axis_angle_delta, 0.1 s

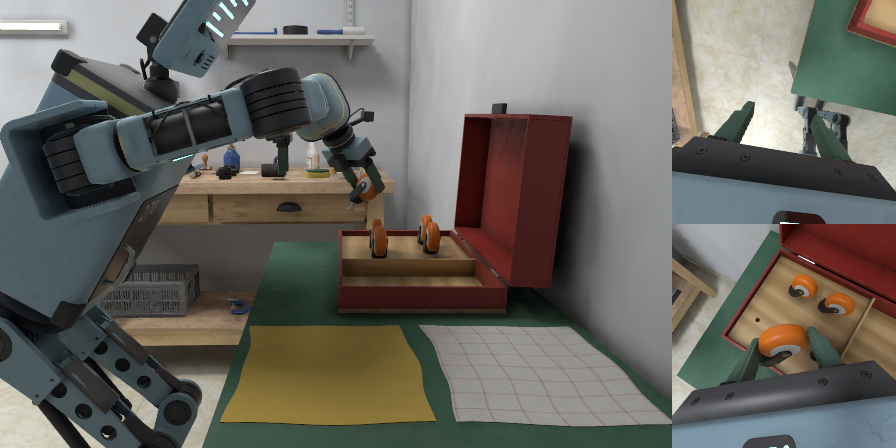R 568 83 986, 48 34 -81, 65 -76 7, 63. L 358 358 998, 0 0 -100, 0 -100 0, 79. Base. Camera 471 -1185 1150, 2 98 -19, 100 -2 0

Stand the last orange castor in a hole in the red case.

right position: 2.0 5.1 -1.9; rotation: 0.25 -0.94 0.23 12.9; gripper: 5.2
base: 0.0 0.0 0.0
